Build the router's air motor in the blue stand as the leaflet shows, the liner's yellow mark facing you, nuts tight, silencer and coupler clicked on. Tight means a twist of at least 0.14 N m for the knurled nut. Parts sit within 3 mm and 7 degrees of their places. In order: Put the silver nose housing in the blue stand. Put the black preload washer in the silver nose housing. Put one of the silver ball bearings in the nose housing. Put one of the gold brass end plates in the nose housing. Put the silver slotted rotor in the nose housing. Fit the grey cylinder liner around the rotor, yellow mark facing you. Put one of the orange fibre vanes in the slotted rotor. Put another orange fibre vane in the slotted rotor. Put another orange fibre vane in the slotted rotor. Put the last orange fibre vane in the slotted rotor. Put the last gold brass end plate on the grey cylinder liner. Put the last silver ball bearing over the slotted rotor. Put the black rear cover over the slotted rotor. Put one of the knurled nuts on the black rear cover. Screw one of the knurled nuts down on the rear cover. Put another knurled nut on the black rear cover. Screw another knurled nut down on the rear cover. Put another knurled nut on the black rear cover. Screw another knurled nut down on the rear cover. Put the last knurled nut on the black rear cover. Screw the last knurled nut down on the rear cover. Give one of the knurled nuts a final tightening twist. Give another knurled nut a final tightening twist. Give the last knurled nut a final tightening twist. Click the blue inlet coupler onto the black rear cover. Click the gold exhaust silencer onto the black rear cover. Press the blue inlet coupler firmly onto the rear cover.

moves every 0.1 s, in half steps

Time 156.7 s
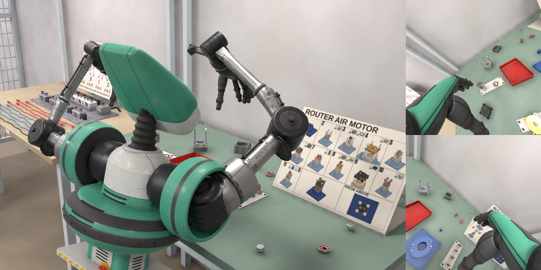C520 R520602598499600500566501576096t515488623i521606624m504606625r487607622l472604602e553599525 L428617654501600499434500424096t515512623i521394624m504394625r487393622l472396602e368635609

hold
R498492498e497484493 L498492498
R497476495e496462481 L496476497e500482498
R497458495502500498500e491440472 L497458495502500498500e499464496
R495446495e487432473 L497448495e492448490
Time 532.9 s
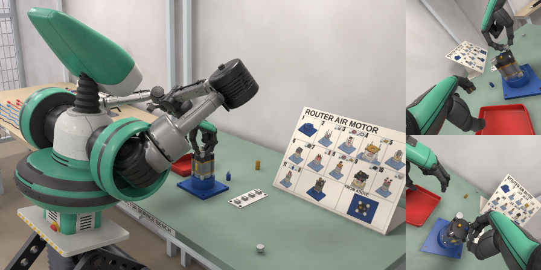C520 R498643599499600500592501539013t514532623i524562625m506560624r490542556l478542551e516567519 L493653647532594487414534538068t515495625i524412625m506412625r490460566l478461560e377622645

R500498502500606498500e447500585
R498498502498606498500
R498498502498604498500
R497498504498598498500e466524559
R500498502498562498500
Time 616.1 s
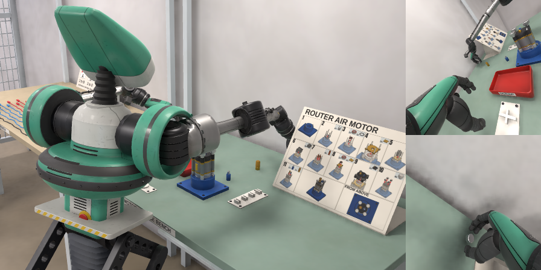C520 R591676654510598484585500552035t515522624i524571626m506571626r490540566l479539559e535608572 L466653681534594496407535512068t515495625i524412625m506412625r490460566l478461560e355622646

R500502500
hold
hold
Rt500503500i500496500m500497500
Rt500509500i500490500m500491500
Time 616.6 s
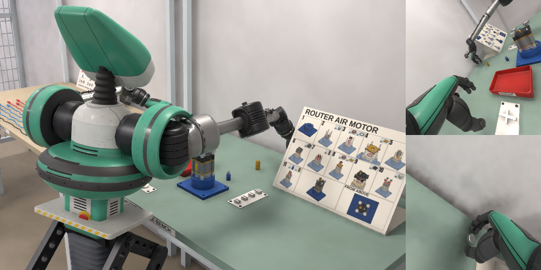C520 R591677654510598484585500552032t515523624i524569626m506570626r490540566l479539559e534608572 L466653681534594496407535512068t515495625i524412625m506412625r490460566l478461560e355622646

Rt500512500i500494500m500489500
Rt500507500i500493499m500494499
Rt500504500i500496500m500496500
Rt500501499i499497499m500498499
Rt501507497i499496498m500495498r500501498l500500498
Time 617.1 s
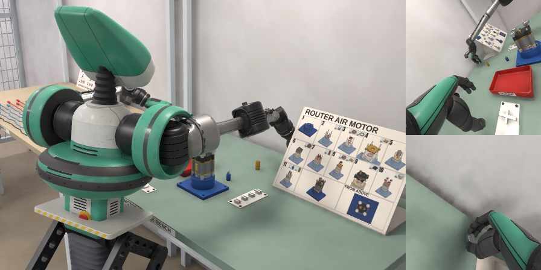C520 R591676654510598484585500552016t515530624i524562625m506561625r490540566l479539559e534608572 L466653681534594496407535512068t515495625i524412625m506412625r490460566l478461560e355622646

Rt502513496i499494498m500494497r500500497
R500498500t502515495i499494498m500494497l501500497
R500486500i499493499r500500497
R500472500i498492498m500493498r500500497l501501498
R500464500m500493497l500500498
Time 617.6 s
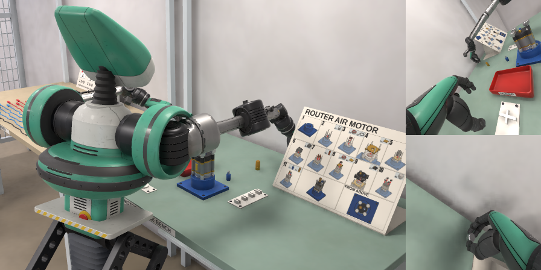C520 R591673655510598484585500552013t515533623i524561626m506561625r491540561l479540556e535607571 L466653681534594496407535512068t515495625i524412625m506412625r490460566l478461560e355622646

R498468498t501514496m500492497r500500497l500500498
R500478498l500500498
R500492500r499500497l500501498
hold
hold
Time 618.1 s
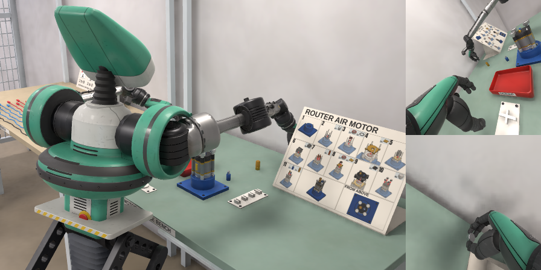C520 R591669655510598484585500553013t515532624i523561626m506561625r490540558l479540553e535605571 L466653681534594496407535512068t515495625i524412625m506412625r490460566l478461560e355622646

R500474500i499492497r500501499l500501498e498482500
R500446498
R496422497
R495408493r500502499
R496392491
